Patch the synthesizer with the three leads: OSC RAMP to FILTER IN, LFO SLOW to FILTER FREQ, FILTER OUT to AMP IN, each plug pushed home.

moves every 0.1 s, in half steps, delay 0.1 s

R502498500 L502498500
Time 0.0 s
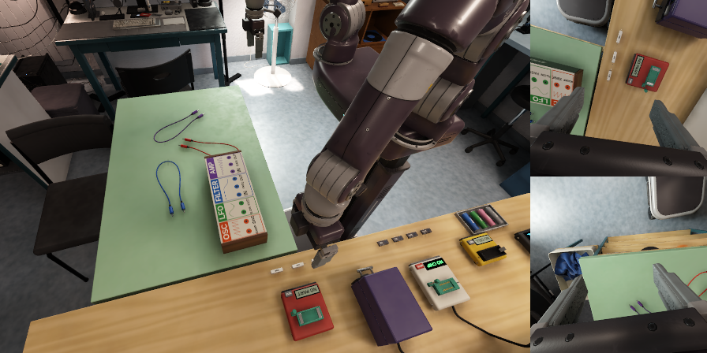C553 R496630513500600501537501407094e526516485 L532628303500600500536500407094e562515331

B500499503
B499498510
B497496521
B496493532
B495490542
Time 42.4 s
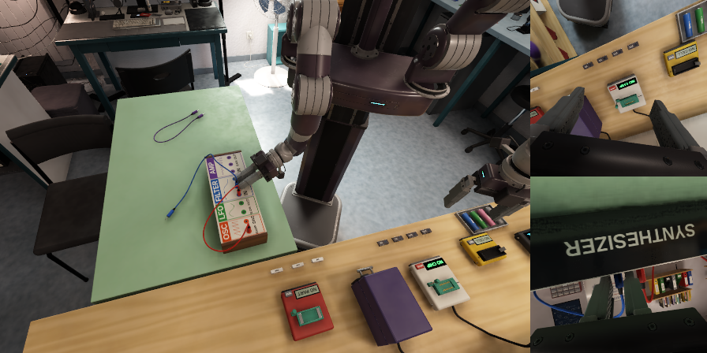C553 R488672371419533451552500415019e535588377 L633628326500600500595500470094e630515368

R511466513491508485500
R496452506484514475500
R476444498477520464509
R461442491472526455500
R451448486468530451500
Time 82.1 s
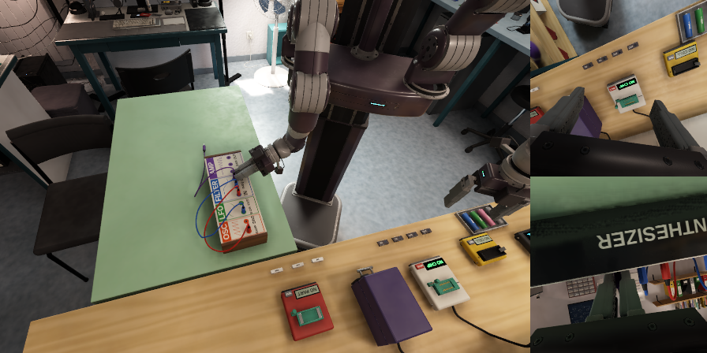C553 R484672379416537461542500409010e532586377 L633628326500600499595500470094e630516369

R500504502503500494509
hold
hold
hold
hold
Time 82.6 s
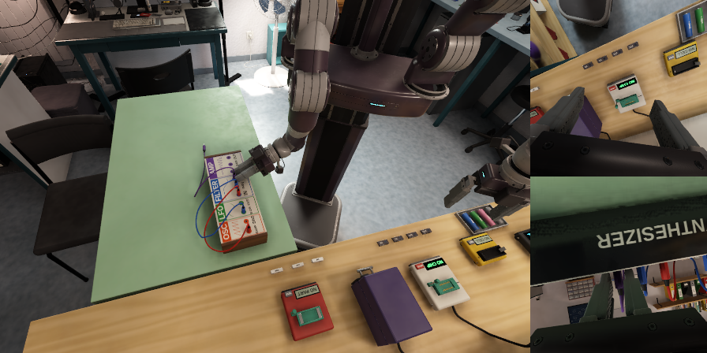C553 R484672379417539461542500409019e532585377 L633628326500600500595500470094e630516369

hold
R505498506500500496500
R513492511
R517476515504498494500
R517462517511496493500
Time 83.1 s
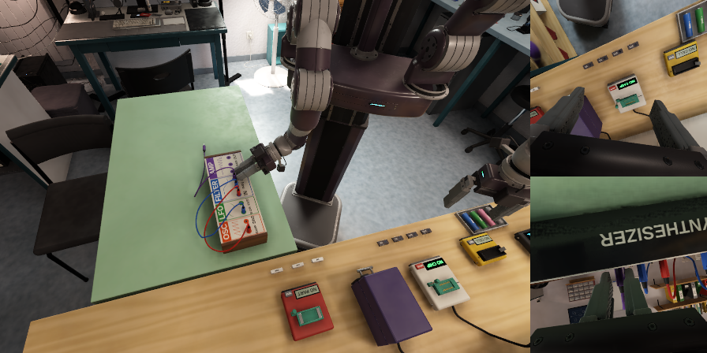C553 R486671380418541462542500409019e534584377 L633628326500600500595500470094e630516369

R506448521519492488500
R492438523526490482509
R476430524528488478500
R468430523528486478500
R462438527522486478500
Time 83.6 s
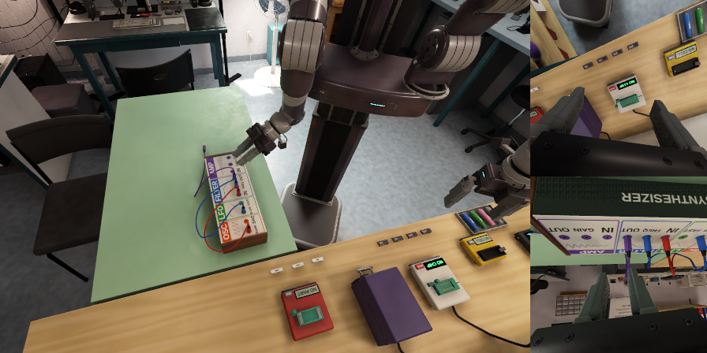C553 R484654386430563466552512416028e519553381 L633628326500600500595500470094e630516369

R457452528516488479500
R451472530512492483500
R447488532507494485500
R443496531505492486500
R441500533507490487500
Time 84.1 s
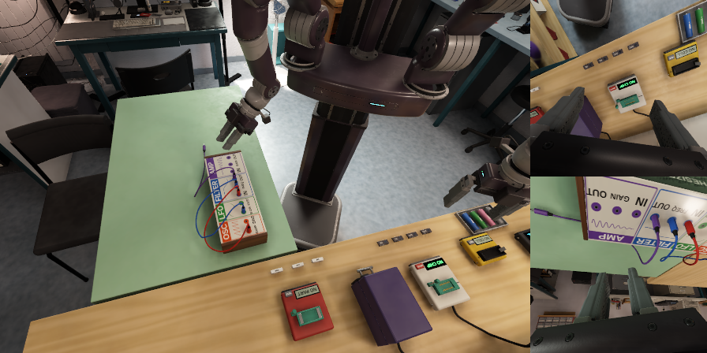C553 R471647393445577468562511422028e493535402 L633628326500600500595500470094e630516369

R445504535515490483500
R451506538524488480500
R459512539530484476500e487480529 Le501492488
R469520539534482473500
R478530544535478467500
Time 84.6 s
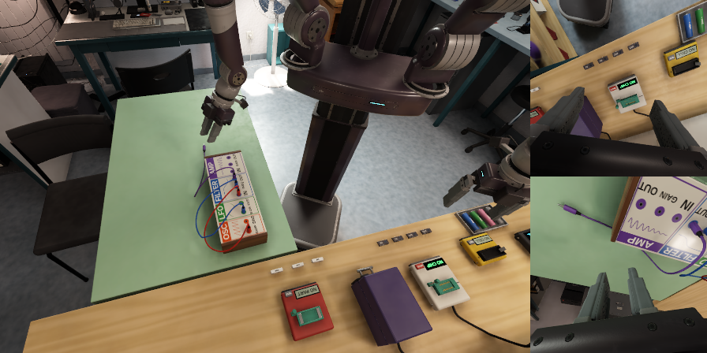C553 R459650403464591481574515434028e484529416 L633628326500600500595500470094e630515367

R486540549533476463500
R485544553530472458500
R486544551526472456500
R488540549523472462500
R486538549521470468500
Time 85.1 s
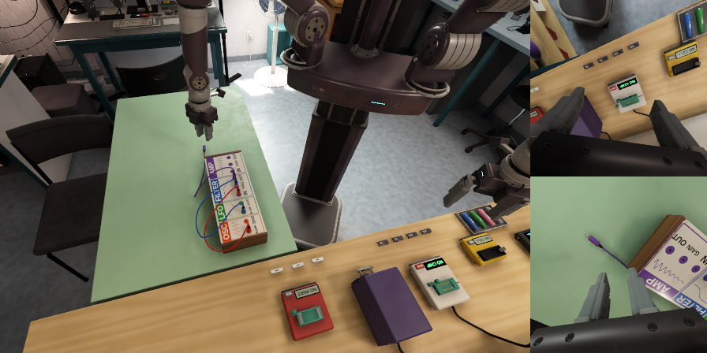C553 R454661414499600500589501455028e474535420 L633628326500600500595500470094e630515368

R486534545524466480500
R484528541525464492500
R485526537526462500500
R483526537528460506500
R483530535528462506500
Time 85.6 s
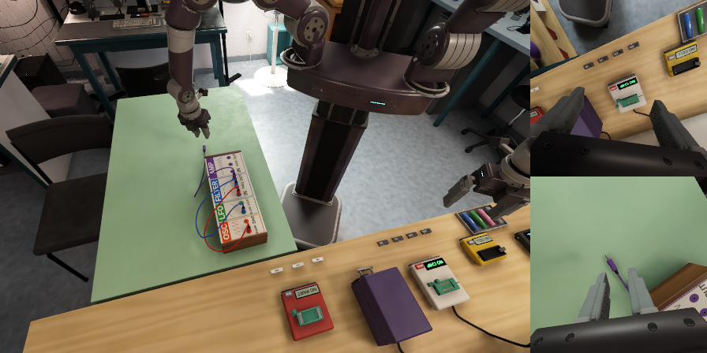C553 R449671426506596526599497489028e467549419 L633628326500600500595500470094e630515368

R481534531528464506500
R486538523522472506500
R493540513514482503500
R499534506506490503500
R502522502502496502500
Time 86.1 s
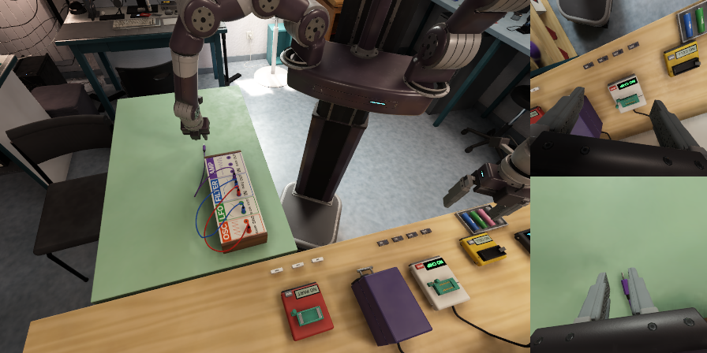C553 R446681432497591541599499510028e467562415 L633628326500600500595500470094e630515368

R504510500
hold
hold
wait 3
R504498500
hold
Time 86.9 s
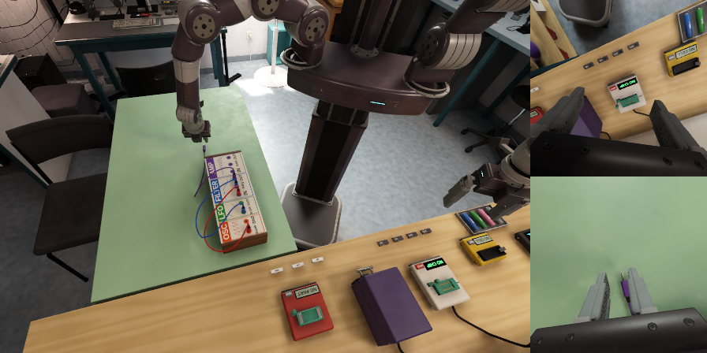C553 R446682432496591542599500511028e467563415 L633628326500600500595500470094e630515368

R504498500
hold
hold
R505504490500494500500
R508510479498490502500
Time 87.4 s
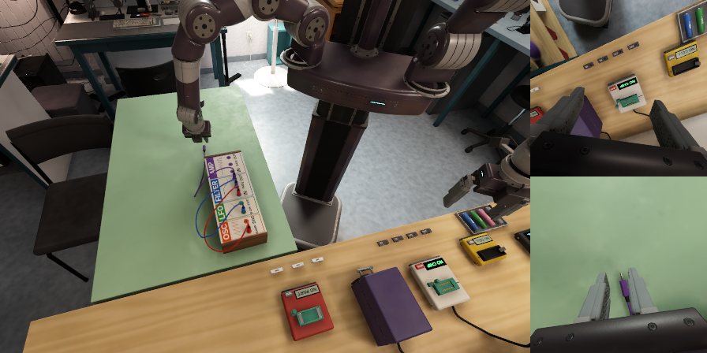C553 R446683431496591542599500511028e467563414 L633628326500600500595500470094e630515368

R510516475498490502500
R508522479498490500500
R505524486
R502522496
R502518502
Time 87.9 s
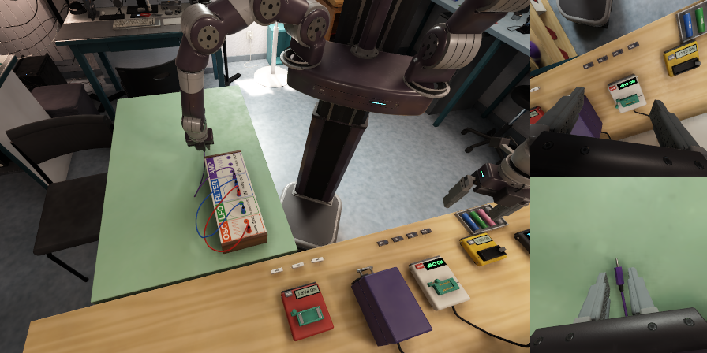C553 R448689426493591540598500519028e469569410 L633628326500600500595500470094e630515368

R502510502
hold
hold
R502500500500500502472
hold
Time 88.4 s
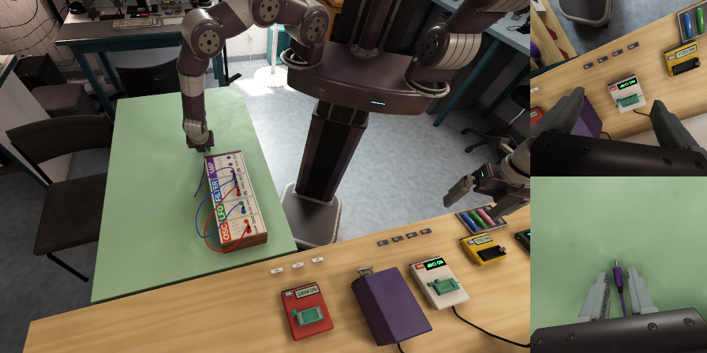C553 R449690426493591540598500519018e469570410 L633628326500600500595500470094e630515368

hold
hold
hold
hold
R500490502
R500480502498502500500
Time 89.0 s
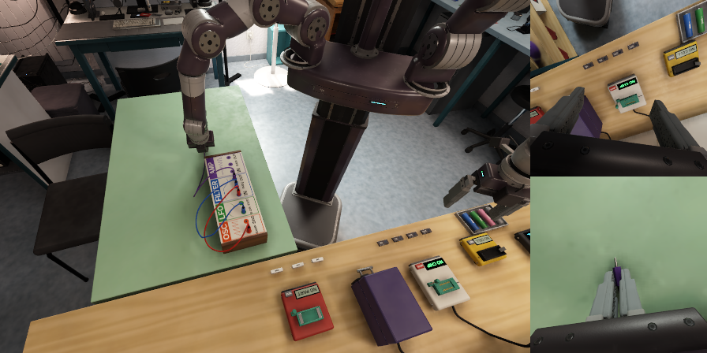C553 R448690426492591540598501519010e469570410 L633628326500600500595500470094e630515368

R502470496492512497500
R507464491486522497500
R509464485480532496500
R510470479474538494500
R508474477472542494500
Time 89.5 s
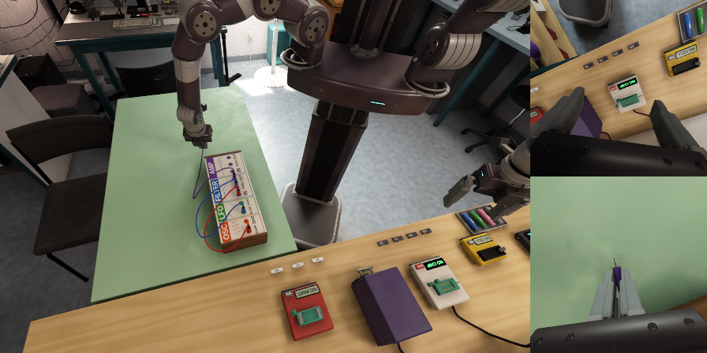C553 R449682423500595530600500501010e468561413 L633628326500600500595500470094e630515368

R506476476472542494500
R506476476474540498500
R504476476476538504500
R502472474479538514500
R499468470480538526500
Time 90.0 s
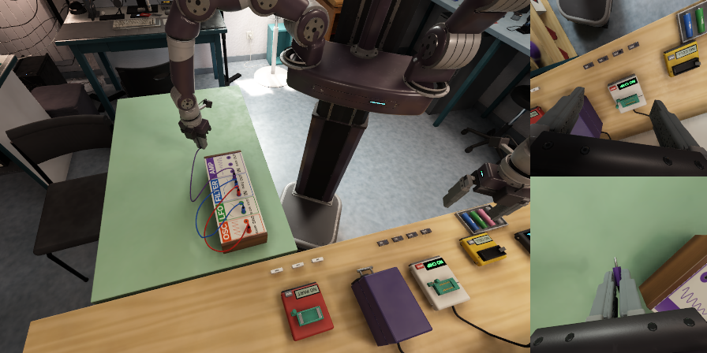C553 R450675416504600504592498462010e466551419 L633628326500600500595500470094e630515368

R495464469479536536500
R494460471476536542500
R495458469474538542500
R493458467468536541500
R493458467465534539500
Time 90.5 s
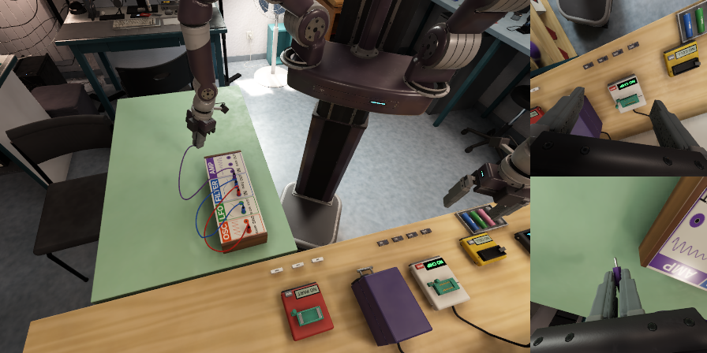C553 R448666408471595489574515434010e471543418 L633628326500600500595500470094e630515368

R495456465465534537500
R503458466469532533500
R517464469475532530500
R540478475484528525500
R560492481492524521500
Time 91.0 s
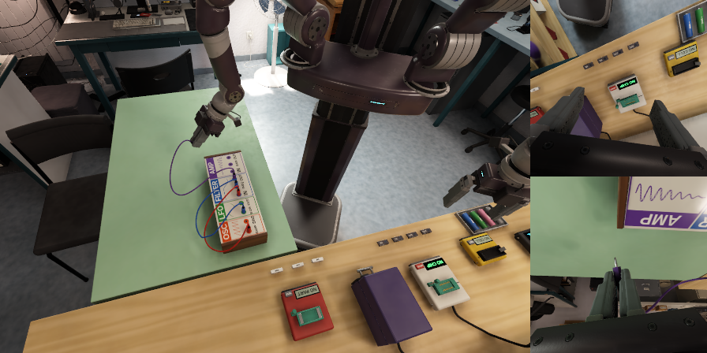C553 R449656400439577479546512412010e479542410 L633628326500600500595500470094e630515368

R572502484496518520500
R577506487496512520500e579556396 Le500500502
R577508487492506521500
R573508486488502523500
R567506486484498523500
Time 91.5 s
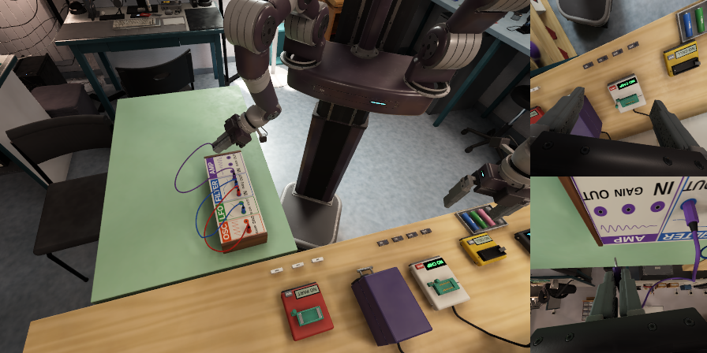C553 R470657395423561482532513406010e505558382 L633628326500600499595500470094e630515368

R563506485480494522500
R552510482480494518500
R536516479483498515500
R516522479485502511500
R502526480489504507500
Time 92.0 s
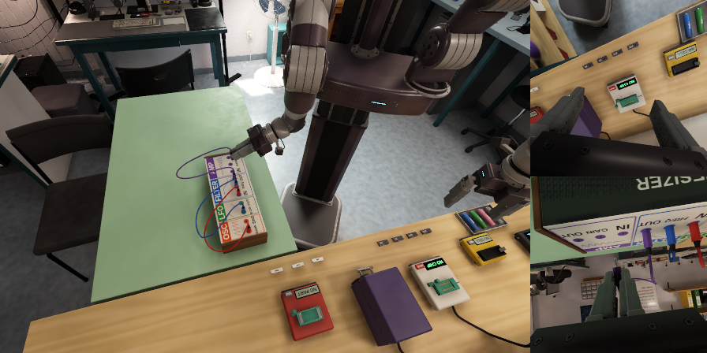C553 R482660389414543472533503405010e530574376 L633628326500600499595500470094e630515368

R495522486494506503500
R495514492496504502500
R496506498498502500500
hold
R500498502
